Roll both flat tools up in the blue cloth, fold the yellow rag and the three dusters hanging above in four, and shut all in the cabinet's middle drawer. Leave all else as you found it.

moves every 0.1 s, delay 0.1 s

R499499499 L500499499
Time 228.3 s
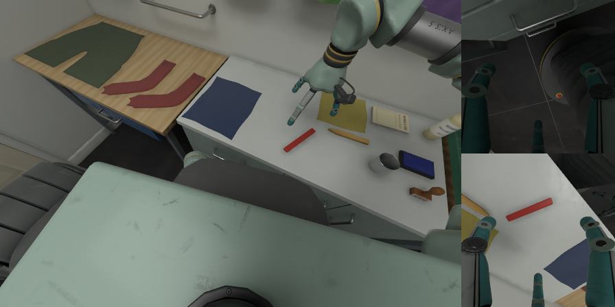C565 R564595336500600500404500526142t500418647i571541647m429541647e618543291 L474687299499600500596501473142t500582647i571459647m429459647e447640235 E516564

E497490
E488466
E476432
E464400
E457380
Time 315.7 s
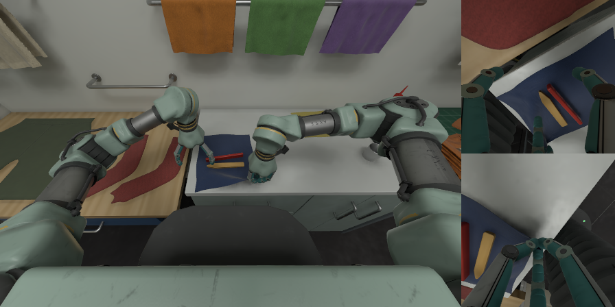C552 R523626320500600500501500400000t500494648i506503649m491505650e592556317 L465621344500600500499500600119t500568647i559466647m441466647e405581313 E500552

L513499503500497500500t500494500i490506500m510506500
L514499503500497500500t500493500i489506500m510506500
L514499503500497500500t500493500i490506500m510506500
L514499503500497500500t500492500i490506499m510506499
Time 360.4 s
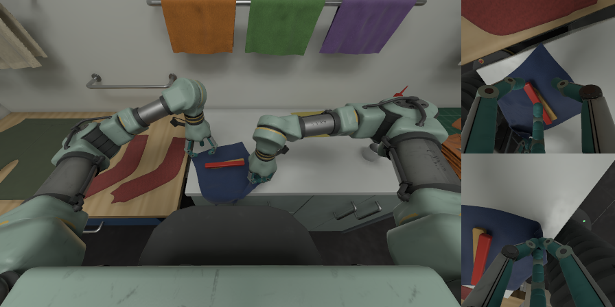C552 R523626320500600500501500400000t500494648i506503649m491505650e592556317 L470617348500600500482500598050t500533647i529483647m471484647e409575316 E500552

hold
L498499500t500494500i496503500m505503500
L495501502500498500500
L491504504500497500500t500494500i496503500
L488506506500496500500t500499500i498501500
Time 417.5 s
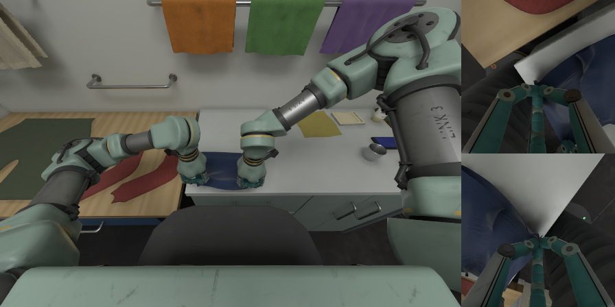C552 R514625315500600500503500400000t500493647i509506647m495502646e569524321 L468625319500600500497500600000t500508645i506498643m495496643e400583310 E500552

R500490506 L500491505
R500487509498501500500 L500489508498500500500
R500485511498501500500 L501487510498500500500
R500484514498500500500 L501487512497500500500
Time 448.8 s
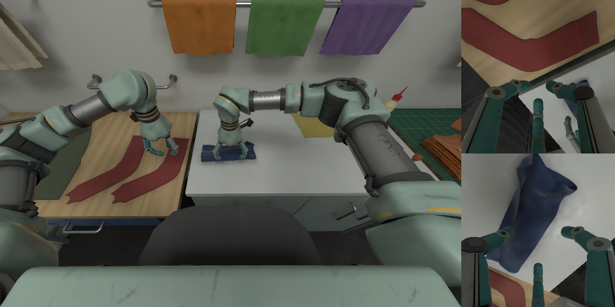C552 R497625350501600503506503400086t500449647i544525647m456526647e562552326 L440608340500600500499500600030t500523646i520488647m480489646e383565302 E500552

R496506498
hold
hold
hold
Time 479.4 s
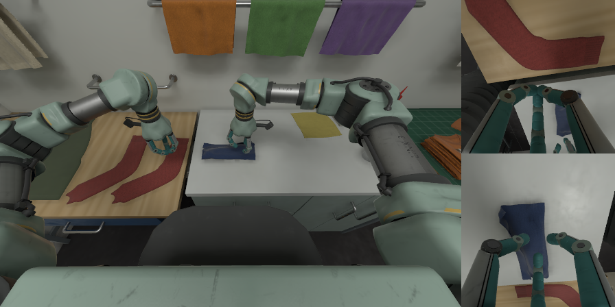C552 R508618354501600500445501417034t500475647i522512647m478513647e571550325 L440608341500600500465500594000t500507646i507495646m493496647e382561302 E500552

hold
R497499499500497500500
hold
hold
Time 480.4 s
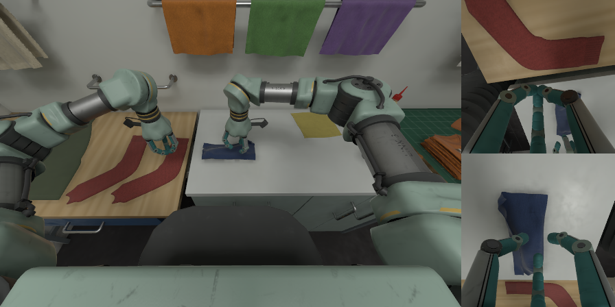C552 R505618354501600500451501413054t500464650i530517650m470517650e569550325 L440608341500600500465500594000t500507646i507496647m493496647e382561302 E500552

Rt500463496i535520495m465520495
Rt500479495m479512495
Rt500489497i510506497
hold
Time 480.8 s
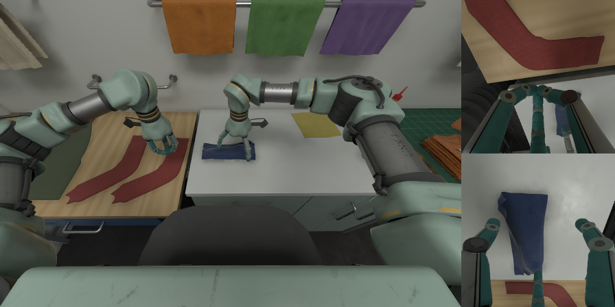C552 R505618354501600500451501413142t500420648i569540647m431540647e569550325 L440608341500600500465500594000t500507646i507496647m493496647e382561302 E500552

hold
Rt500501500
R501499498500499501500t500510500i492496500m507496500
R501499498500498501500t500513500i489494500m510494500
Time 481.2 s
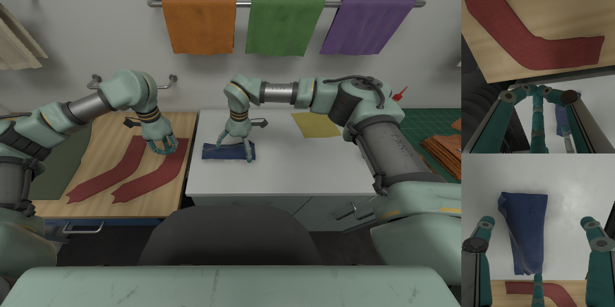C552 R505618354501600500451501413142t500417647i571541646m429541647e569550325 L440608341500600500465500594000t500507646i507496647m493496647e382561302 E500552

R499500498500497500500t500511500i490494500m509495500
R498501499500495500500t500508499i491494499m509495499
R496502499500493500500t500506500i490494500m509495500
R496503499500492500500t500505500i490494500m509495500
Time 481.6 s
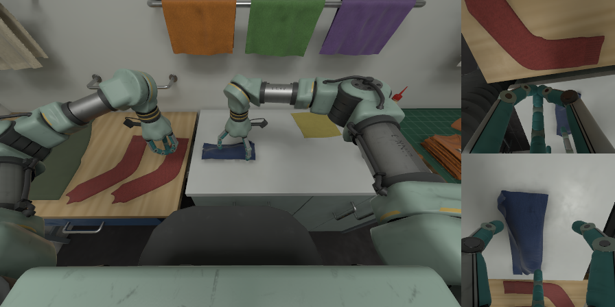C552 R505619353501600500454500411117t500433647i556532647m443533647e568550325 L440608341500600500465500594000t500507646i507496647m493496647e382561302 E500552

R495503498500491500500t500506500i489494500m510494500
R495503498500491500500t500507500i496498500m509495500
R494503499500491500500t500508500i496498500m504498500
R495504499500491500500t500508500m503498500
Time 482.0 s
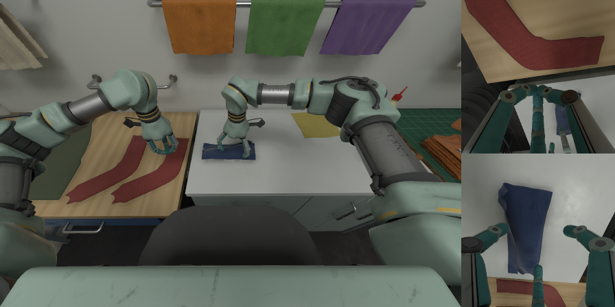C552 R503620353501600500462500407097t500439647i547527647m453527647e567550325 L440608341500600500465500594000t500507646i507496647m493496647e382561302 E500552

R495504499500491500500t500499500i496498500m504498500
R495504498500491500500t500507500i484491498m516491498
R495503498500491500500t500503500i499500500m501500500
R495503498500491500500t500504500m496502500
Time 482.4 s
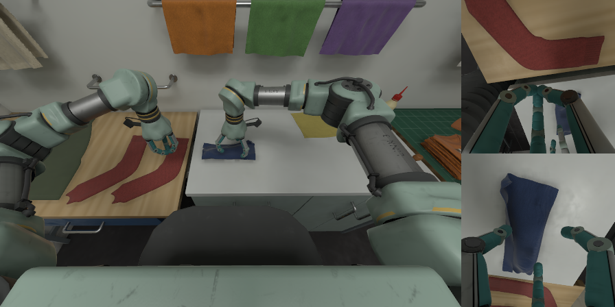C552 R501622353501600500473500404077t500447647i537522646m463522646e564551326 L441608341500600500465500594000t500507646i507496647m493496647e382561302 E500552

R495503498500491500500
R495504499500491500500
R495504499500491501500 Li496502497
R495503499500491501500i501500500 Lm505503497
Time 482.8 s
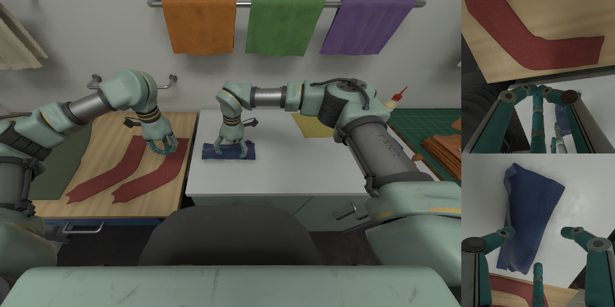C552 R499623353501600500482500402085t500449647i543525647m456525647e563551326 L441608341500600500465500594000t500507646i507496647m493496647e382561302 E500552

R495503498500491500500
R495503498500491500500
R495503498500491500500 Li495502498
R496503499500492500500
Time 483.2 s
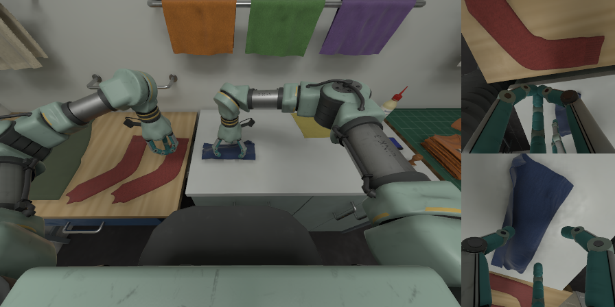C552 R497625353501600500493500400086t500449647i544525647m456525647e560552326 L441608340500600500465500594000t500507646i507495646m493496646e382561302 E500552

R497502499500493500500
R498501499
R499500499501497500500
hold
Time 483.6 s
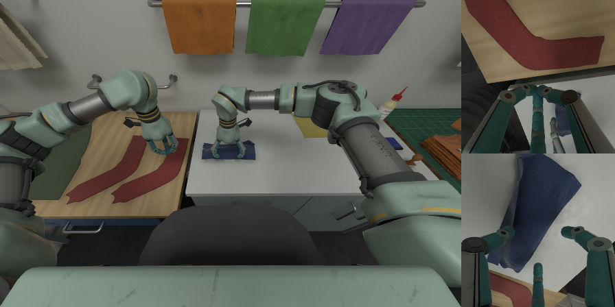C552 R496626353501600500500500400086t500449647i544525647m456525647e559552326 L441608341500600500465500594000t500507646i507495647m493496646e382561302 E500552

hold
hold
R501500498
R501502498
R501504497
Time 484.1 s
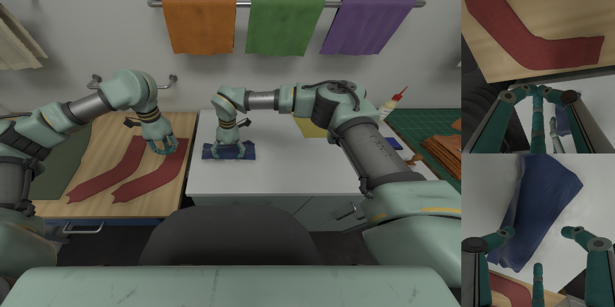C552 R495626353501600500501500400086t500449647i544525647m456525647e559552326 L441608341500600500465500594000t500507646i507495647m493496646e382561302 E500552

R501506497501501501500 Li495503498
R502507496
R502508496502501500500
R502508497 Lm504502498
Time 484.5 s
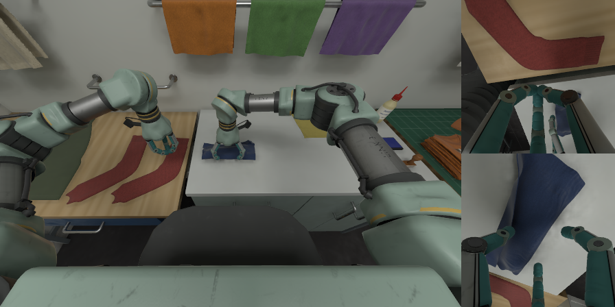C552 R496628352500600501500501400086t500449647i544525647m456525647e560554326 L441608341500600500465500594000t500507646i507496647m493496646e382561302 E500552

R501508497
R501508498501501500500
R501508499
R501508499
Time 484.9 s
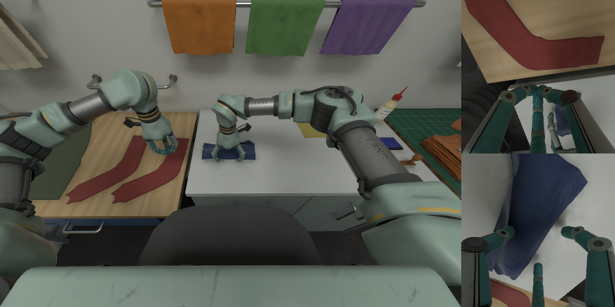C552 R496631352501600503500503400086t500449647i544525647m456525647e560556326 L441608341500600500465500594000t500507646i507496647m493496647e382561302 E500552

R501508499 Lt500498498
R501507498
R501508498
Rt500501500
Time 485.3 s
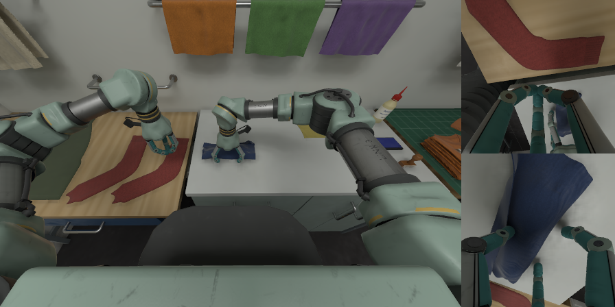C552 R496633352501600504499504400086t500448647i544525647m456525647e560557326 L441608341500600500465500594000t500507646i506496647m493496647e382561302 E500552

Lt500497499
R502506497 Lm505502498
hold
hold
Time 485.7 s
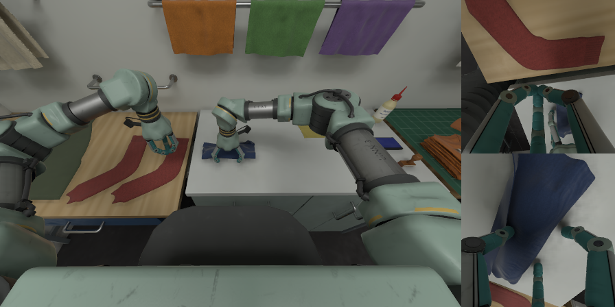C552 R495633353501600505499505400086t500448646i544525647m456525647e559557327 L440608341500600500465500594000t500507646i506496647m493496647e382561303 E500552

Rt500502501
hold
Rt500504501i497498500m503498500 Lm505503497
Ri496497500m504498500
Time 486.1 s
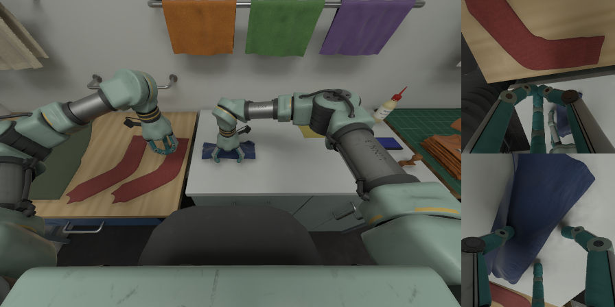C552 R496633353501600506499506400086t500448646i544525647m456525647e560557327 L441608341500600500465500594000t500507646i506496647m493496647e382561303 E500552

Rt500513499i485491498m515492498
Rt500503501i496498500m504498500 Li495502497
Rt500513499i486492497m514492497
Rt500499501i506504501m494503501
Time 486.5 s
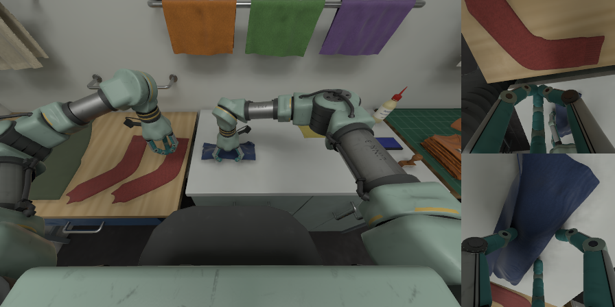C552 R496633353501600505499505400068t500454646i534520646m466520646e560557326 L441608341500600500465500594000t500507646i506496647m493496647e382561303 E500552

Rt500499501
Rt500496501i510506501
Rt500497502i504502500
hold
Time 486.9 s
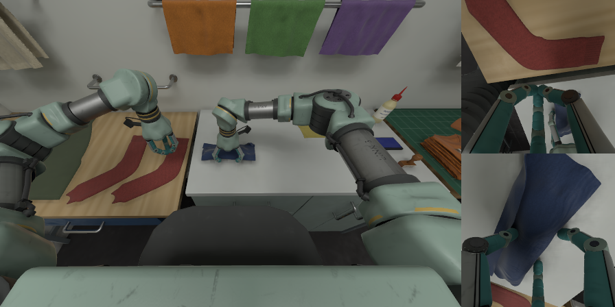C552 R496634353501600505499505400077t500453646i540523647m461523647e560558326 L441608341500600500465500594000t500507646i506496647m493496647e382561303 E500552

hold
hold
hold
hold
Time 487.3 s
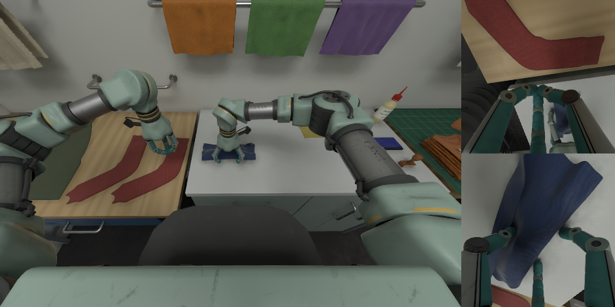C552 R496634352501600503499503400077t500452647i540523647m460522646e560558326 L441608341500600500465500594000t500507646i506496647m493496647e382561302 E500552

Rt500501499m499501500
Ri499499500m501500500
Rt500505499i494496499m506497499
Rt500511498i487492498m513493498
Rt500502500i499500500m500500501
Ri504503501
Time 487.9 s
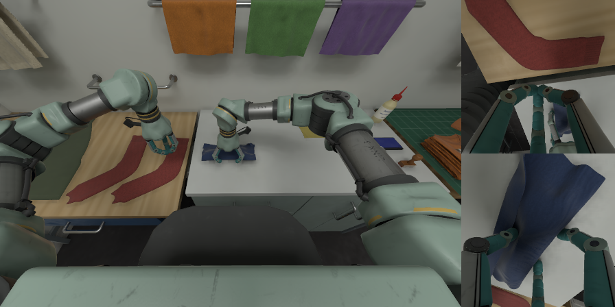C552 R496635352501600503499503400064t500458646i533519646m467520645e559558326 L441608341500600500465500594000t500507646i506496647m493496647e382561302 E500552

Rt500498501i507503501m493503502
Ri505502501m493503502
Rm493503501
Rt500499500m493503501
